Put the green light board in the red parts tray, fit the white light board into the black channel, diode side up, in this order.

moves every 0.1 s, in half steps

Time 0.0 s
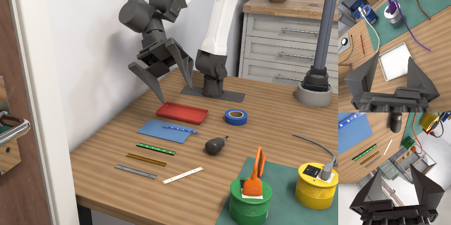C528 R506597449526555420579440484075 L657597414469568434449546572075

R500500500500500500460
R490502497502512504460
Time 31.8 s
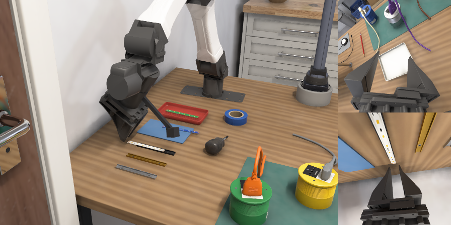C528 R473624450457586529457509410022 L657597414469568434448546572075

R496502500
hold
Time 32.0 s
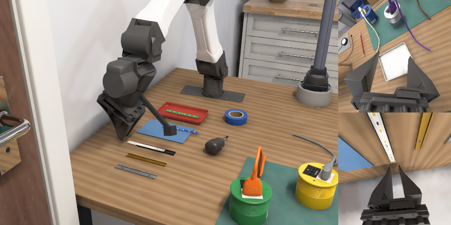C528 R472624450458586528457508410022 L657597414469568434448546572075

hold
hold
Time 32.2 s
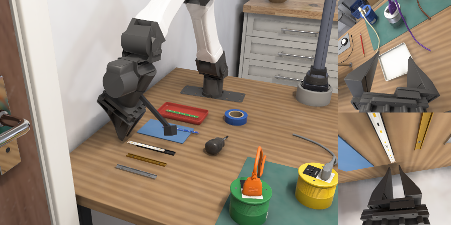C528 R472624450458586528457508410022 L657597414469568434448546572075

R500504500500500496486
hold
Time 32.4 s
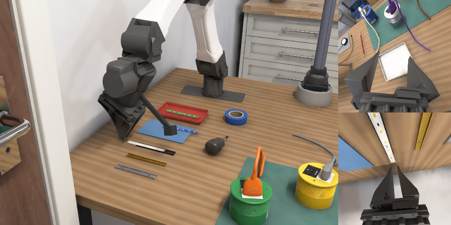C528 R472624450458587528457508410006 L657597414469568434448546572075

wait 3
R500508498501502494500
R503512494499506492500
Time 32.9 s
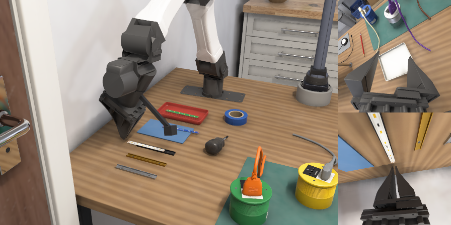C528 R472624450459587528457508410006 L657597414469568434448546572075

R513516489499506490500
R524520483499504488500
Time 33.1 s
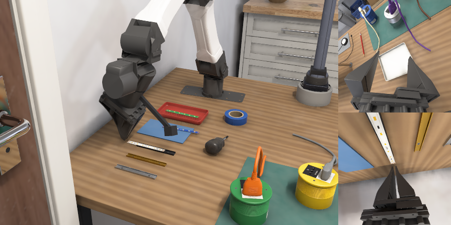C528 R473625450460587528457509410006 L657597414469568434448546572075

R535520480499504488500
R543518479
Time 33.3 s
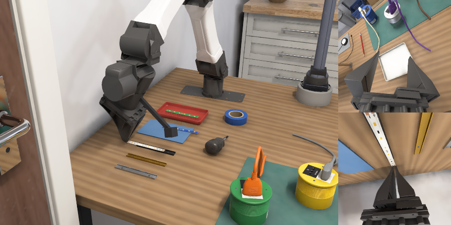C528 R474626449462588528456510411006 L657597414469568434448546572075

R545514477499502492500
R547512475
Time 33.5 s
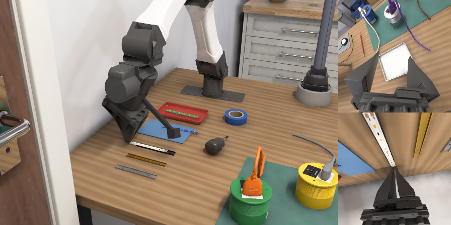C528 R476626448462588528456509411006 L657597414469568434448546572075

R549510478499500492500
R549510478
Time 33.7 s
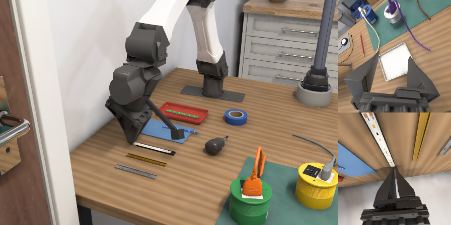C528 R478626447462588528456509411006 L657597414469568434448546572075

R549510480499500490500
R551512480
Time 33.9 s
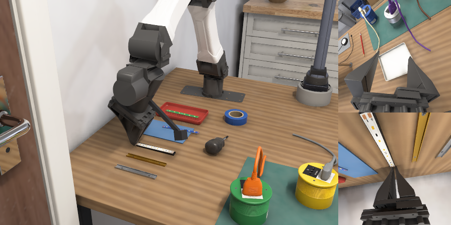C528 R479626446462588528456509411006 L657597414469568434448546572075

R547512481
R545512481497498488500
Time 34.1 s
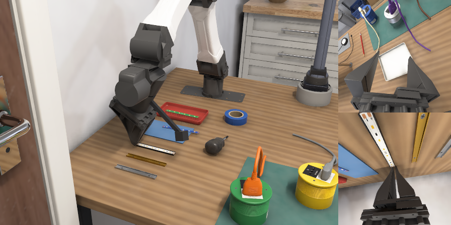C528 R480626446462588528455509411006 L657597414469568434448546572075

hold
hold
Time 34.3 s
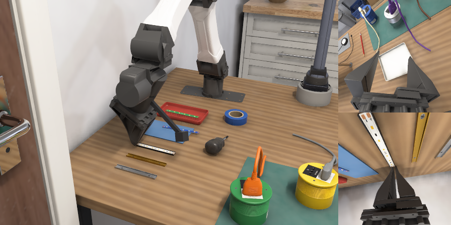C528 R480626446461588528455509411006 L657597414469568434448546572075

hold
R531494490495500487529
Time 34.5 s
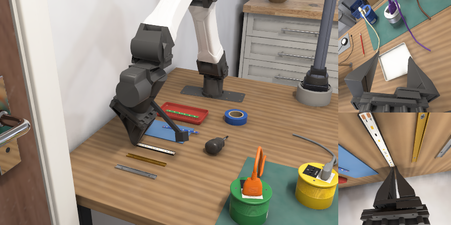C528 R480626446461588528455509411008 L657597414469568434448546572075

R523476497497504490500
R531456508501504488500
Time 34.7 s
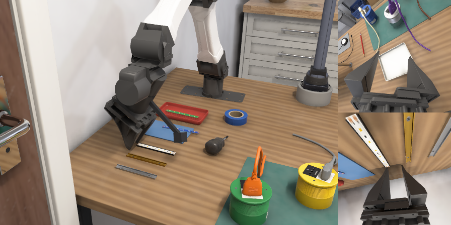C528 R479626443460588525454505411035 L657597414469568434448546572075

R548438524510504487500
R570418522
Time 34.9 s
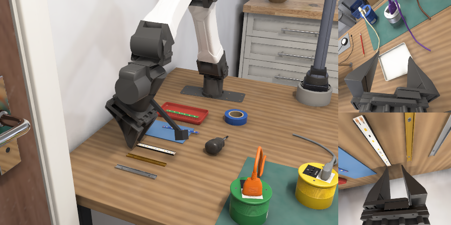C528 R481624445462589528454508412035 L657597414469568434448546572075

R589400515509500489500
R595392497503498494500
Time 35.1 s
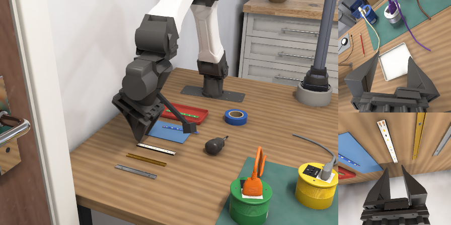C528 R486619446464588530455512412035 L657597414469568434448546572075

R592396485496498496500
R576412485494498497500
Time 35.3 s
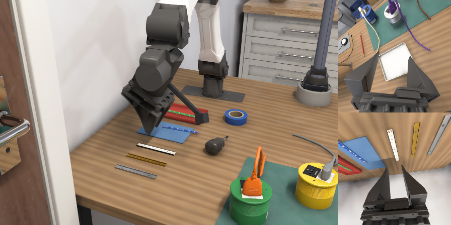C528 R490614444464589529456511411035 L657597414469568434448546572075

R560432489
R539452495
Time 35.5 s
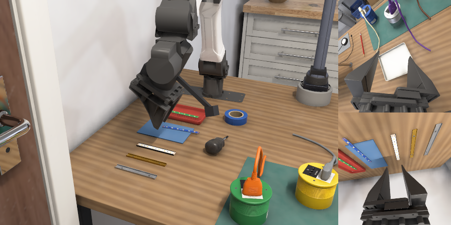C528 R496609443464589528457511410035 L657597414469568434448546572075

hold
hold
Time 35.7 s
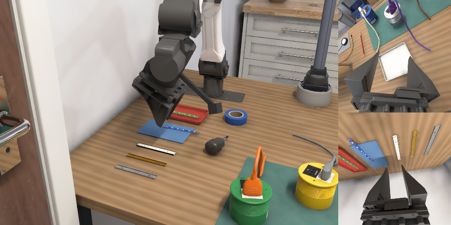C528 R497608443465589529457512411035 L657597414469568434448546572075

R508480497494502499500
hold
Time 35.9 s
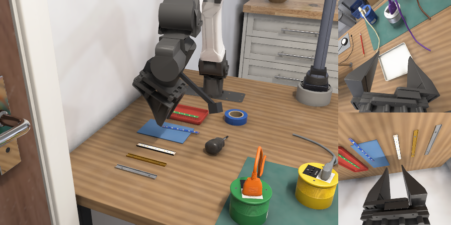C528 R497608443465589529456512411035 L657597414469568434448546572075

R507482495
hold
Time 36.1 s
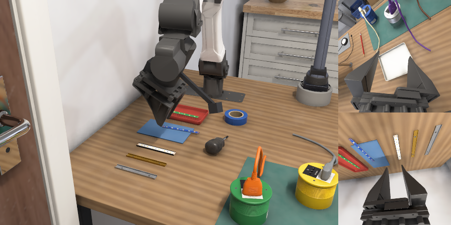C528 R497608443465589529456512411035 L657597414469568434448546572075

hold
hold
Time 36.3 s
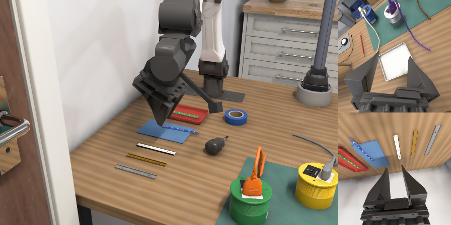C528 R497608443465589529456512411035 L657597414469568434448546572075

hold
hold
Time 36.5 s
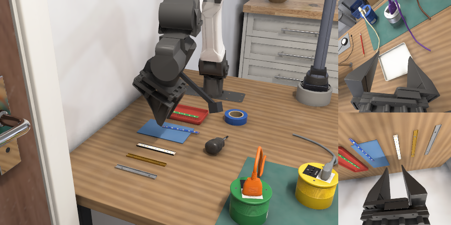C528 R497608443465589529456512411035 L657597414469568434448546572075

done
